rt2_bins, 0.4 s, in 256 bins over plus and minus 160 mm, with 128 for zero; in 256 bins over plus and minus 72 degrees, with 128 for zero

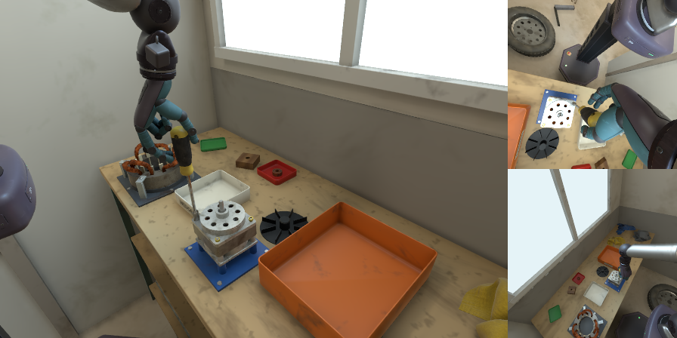R 413 -160 1117, 45 -13 -89, -81 37 -46, 44, tips 15 17 125, 24 77 126, 6 76 125, -10 40 66, -21 39 59. Base. Camera 221 -652 1360, 51 69 -51, 78 -62 -5

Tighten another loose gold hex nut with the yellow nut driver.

0 128 128 128 128 128 128 164 128 132 128 128 123 128 128 124 128 128 128 128 128 128 128 128 128 128
